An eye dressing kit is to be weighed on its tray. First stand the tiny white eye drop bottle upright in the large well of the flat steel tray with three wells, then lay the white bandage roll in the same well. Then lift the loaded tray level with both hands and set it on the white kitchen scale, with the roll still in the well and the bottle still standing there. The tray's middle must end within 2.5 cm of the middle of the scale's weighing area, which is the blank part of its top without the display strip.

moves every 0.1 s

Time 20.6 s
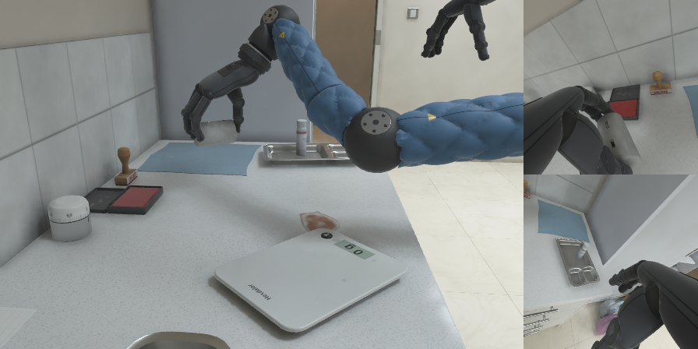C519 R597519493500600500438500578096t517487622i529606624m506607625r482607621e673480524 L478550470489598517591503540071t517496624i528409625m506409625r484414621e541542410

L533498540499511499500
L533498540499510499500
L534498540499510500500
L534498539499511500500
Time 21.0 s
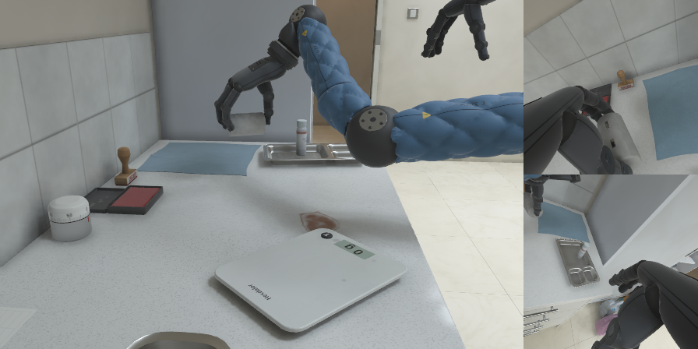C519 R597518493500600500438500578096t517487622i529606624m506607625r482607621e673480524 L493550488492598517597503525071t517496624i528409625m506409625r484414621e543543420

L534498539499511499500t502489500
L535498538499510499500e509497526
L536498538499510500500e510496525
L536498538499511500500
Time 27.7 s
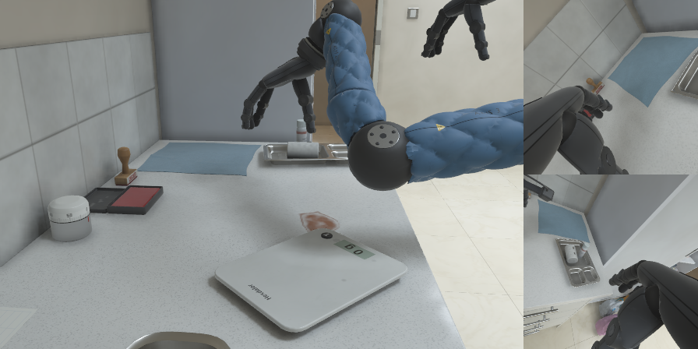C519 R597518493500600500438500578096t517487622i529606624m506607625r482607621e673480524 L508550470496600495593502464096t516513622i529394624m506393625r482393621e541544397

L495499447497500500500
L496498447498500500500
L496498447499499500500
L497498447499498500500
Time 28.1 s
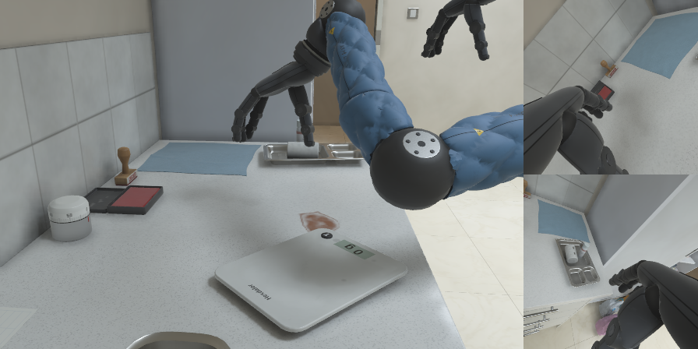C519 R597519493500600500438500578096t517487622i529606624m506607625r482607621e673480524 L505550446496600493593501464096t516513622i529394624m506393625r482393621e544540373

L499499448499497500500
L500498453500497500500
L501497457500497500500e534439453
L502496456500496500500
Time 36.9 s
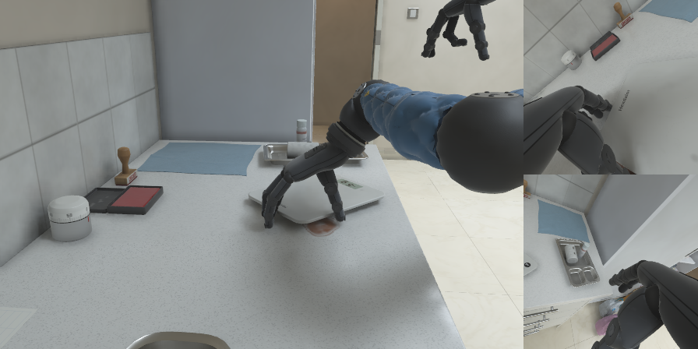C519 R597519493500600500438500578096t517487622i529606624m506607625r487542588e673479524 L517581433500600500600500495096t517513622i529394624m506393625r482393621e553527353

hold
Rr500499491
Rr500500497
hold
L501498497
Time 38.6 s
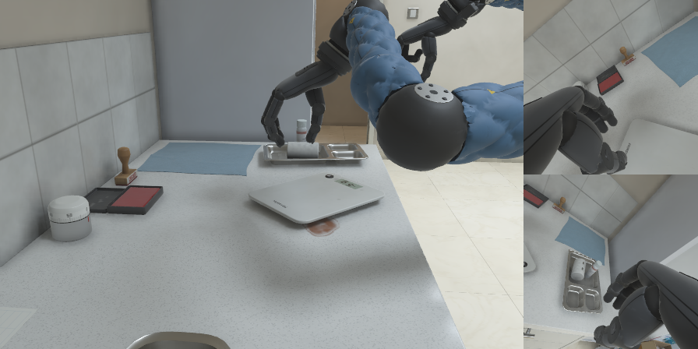C519 R580534514493599510411489544034t517521624i526571625m506571625r487540567e674494536 L513550453499600507600501497037t517479623i526426624m506425625r485428621e543528372

R485514520504487503500t500509498i499493499m500494498r500500498 L494499545504499502500t500497500i500505500m500505500r500504500
R484515521503487503500t500503500i500498500m500498500r500501500 L494499546504499502500t500497500m500505500
R484514521502487504500t500506499i500497499m500497499r500500499 L493498547503499502500i500501500m500501500
R485515521502487504500t500498501i500502500m500501501r500500501 L493499546502499502500t500499500i500501500m500501500
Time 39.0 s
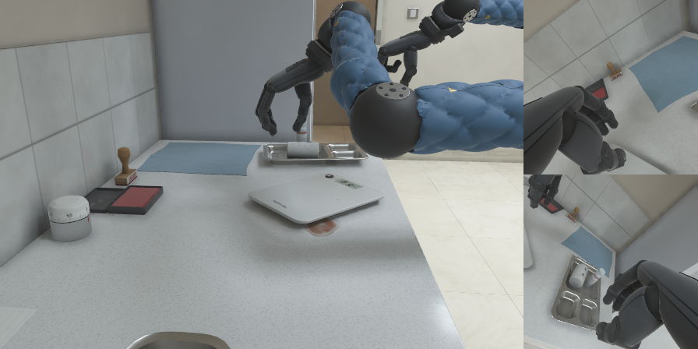C519 R571541523486598513405483525025t517525623i525567624m506568624r487540566e675502541 L509550474497599511600503499030t517476623i526430625m506429625r485431621e539531392

R485515522503488504500t500500501i500502500 L494499546502499502500t500499500i500501500m500501500
R484515522503488504500t500499501 L494498546501499502500t500495499i500504499m500503499
R484517521502487504500 L493498546500499502500t500499500i500501500m500501500e505494547
R487523519501489503500 L493498546500499502500
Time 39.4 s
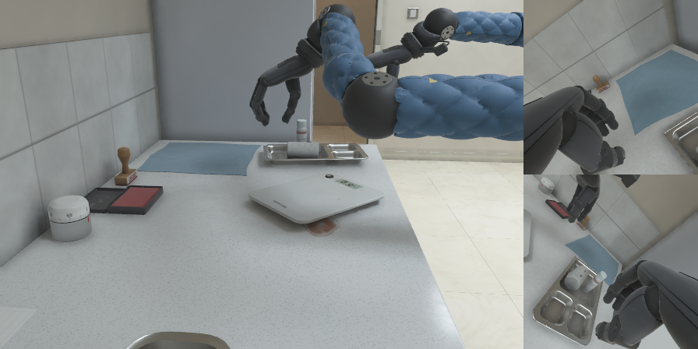C519 R564549533478597513403477506028t517524624i526569624m506569625r487540567e674512543 L506550495495599511600505500026t517474623i525432624m506431624r485431621e540530412

R490529516502491503500 L493498546500499503500
R494533509501494502500 L494500546499499503500
R498536503500497501500 L494503545499499502500
R500534500 L495516536499499502500
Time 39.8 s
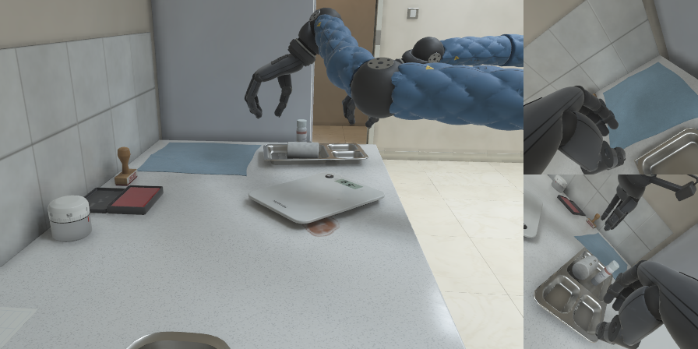C519 R560565537475596512403475498028t517524624i526569624m506569625r487540567e673522544 L502552516492599509600508502027t517475623i525431625m506431625r485431621e547527434

R502530499 L497531524
R502523499 L499540512500500501500
R501514499 L500540503e504518503
R502506499 L501532498e501514500
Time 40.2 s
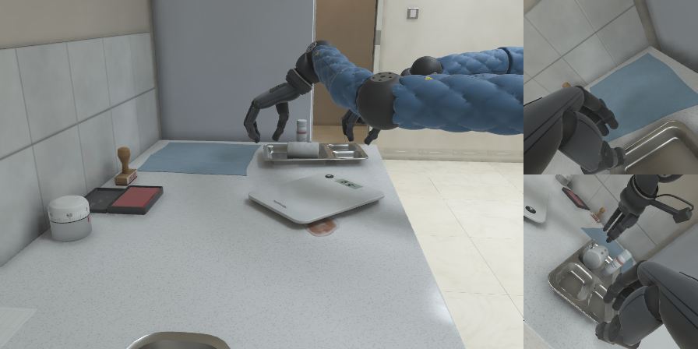C519 R560574537475596512403475498028t517524624i526569624m506569625r487540567e673528544 L501569520491599508600509502027t517475623i525431625m506431625r485431621e551533440

L501521497
R502500499 L502511499
hold
hold
hold
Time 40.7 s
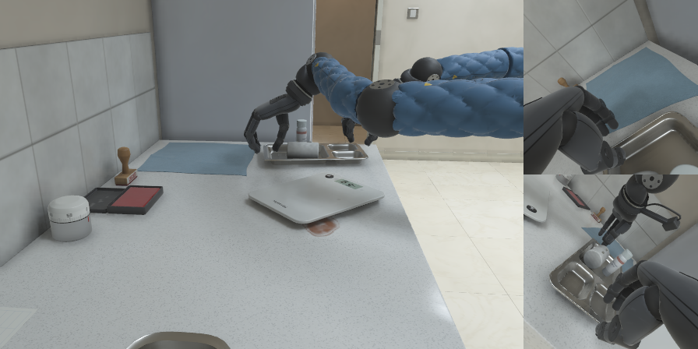C519 R561574537475596512403475498028t517524624i526569624m506569625r487540567e673528544 L501574520491599509600509502027t517475623i525431625m506431625r485431621e551536439

hold
hold
R502497499
R503497499
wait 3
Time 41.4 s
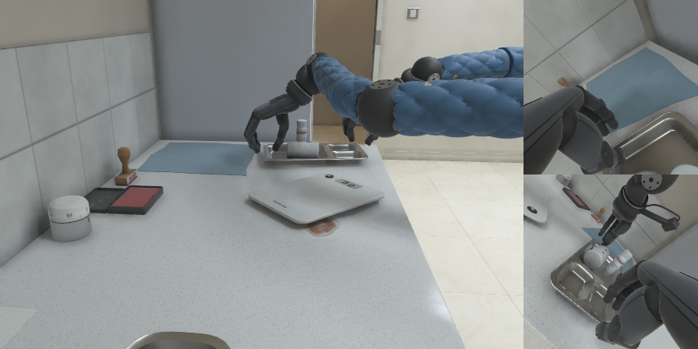C519 R561574537475596512403475498028t517524624i526569624m506569625r487540567e673528544 L501574520491599509600509502027t517475623i525431625m506431625r485431621e551536439

R501506500 L501506499
R500512500 L501513499
R501514499 L501514500
R501510499 L501510500
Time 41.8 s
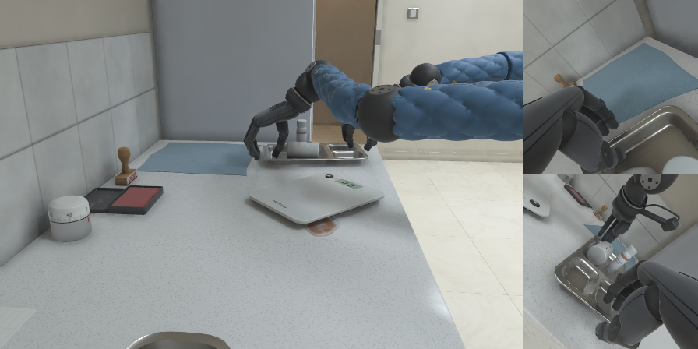C519 R561578537475596512403475498028t517524624i526569624m506569625r487540567e673530544 L501579520491599509600509502027t517475623i525431625m506431625r485431621e551538439

R502505499 L501505499
hold
hold
Rt500504500i500498500m500497500 Lt500498500i500503500m500503500r500503500
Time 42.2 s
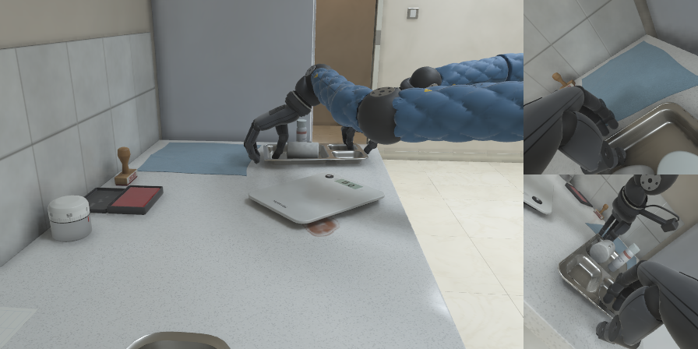C519 R561580537475596512403475498027t517525624i526569624m506569625r487540567e673531544 L501580520491599509600509502027t517475623i525431625m506431625r485431621e551539440

Rt500506500i500496500m500495500 Lt500496500i500505500m500505500r500505500
Rm500495500 Lm500505500r500505500
Rt500505500i500496500m500495500 Lt500496500i500505500m500505500r500505500
Rt500505500i500496500m500495500 Lt500496500i500505500m500505500r500505500
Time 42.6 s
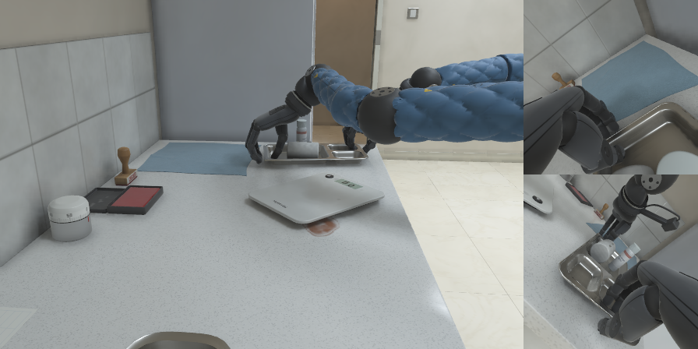C519 R561580537475596512403475498017t516531624i525565624m506563625r487540567e673531544 L501580520491599509600509502019t517472624i525437625m506437625r486436621e551539440

Rt500505500i500496500m500495500 Lt500496500i500505500m500505500r500505500
Rt500505500i500496500m500495500 Lt499496500i499505500m500505500r500505500
Rt500505500i500496500m500494500 Lt499495500i499505500m500506500r500505500
Rt500505500i500496500m500499500 Lt500495500i499506500m500506500r500506500
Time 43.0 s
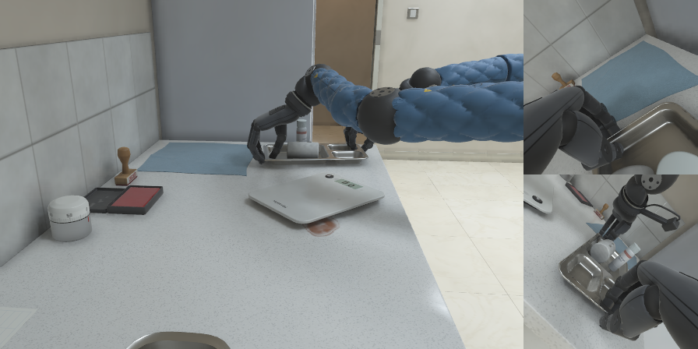C519 R561580537475596512403475498006t516537624i525560624m506558625r487540567e673531544 L501580520491599509600509502008t517467624i524443625m506443625r486443621e551539440

Ri500496500m500500499 Lt500495500i499506500m500506500r501506500
Rt500500499i500495500 Lt500496499i500502499m500501499r501506500
Rt501506498i500499499m500495498 Lt501490497i500505497m500502498r500503499
Rt502512496i500496498m500492497r500500497 Lt502484494i499507496m500503497r500504498
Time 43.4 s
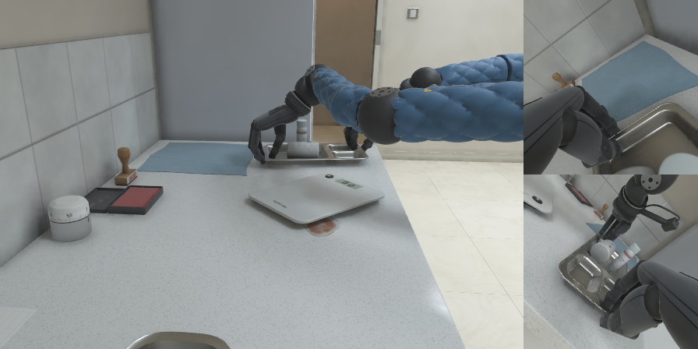C519 R561580537475596512403475498004t516537624i524558625m506558625r487540567e673531544 L501580520491599509600509502004t517466624i524445625m506445625r487446622e551539439

Rt502517494i500494497m500491497 L502499499r500505498
Rt502517494i499493498m500491497r500500497 Lt501484495i499509497m500505498r500505498
Rm500491496r500500497
Rr500500497
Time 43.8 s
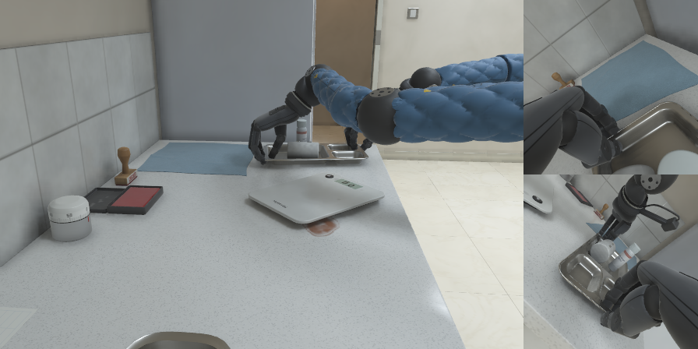C519 R561580537475596512403475498002t516539624i524557624m506557625r487540564e673531544 L501580520491599509600509502003t517465623i524446625m506446625r487446622e551539439

Rr500500497
hold
Rt503519493i499492497m500490496r500500497 Lt502481493i499510496m500506497r500505498
R501494500t503523491i499490496m500488495 L502494499t503478491i499513495m500507497r500506497
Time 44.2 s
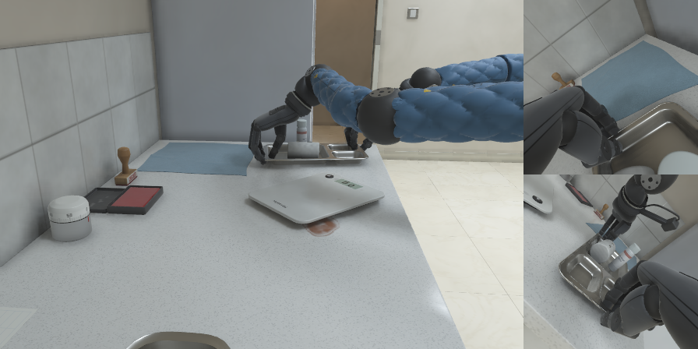C519 R561580537475596512403475498002t516539624i524557625m506557625r487540559e673531544 L501580520491599509600509502002t517465623i524446625m506446625r487446622e551539439

R501489500t503524490m500488494r500501498 L502489499t503477491
R502481499 L501481499i499513494
R502475498i499490496r500501499 L502474499
R502468497 L502467497500499501500
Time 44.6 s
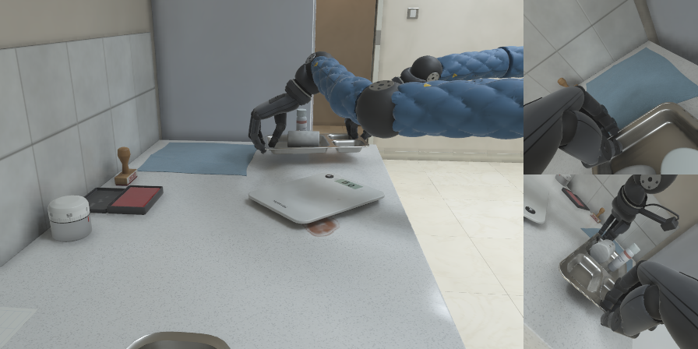C519 R561572537475596512403475498001t516539624i524557624m506557625r487541558e673527544 L501572520491599509600509502002t517465623i524446625m506446625r487446622e551536439

R501467493500499500500 L501466492
R498476482500498500500t504524490r500501499 L500476478500497500500e491490485
R496488470500496500500 L498489462500495500500
R494496464500495500500 L497496455500495500500
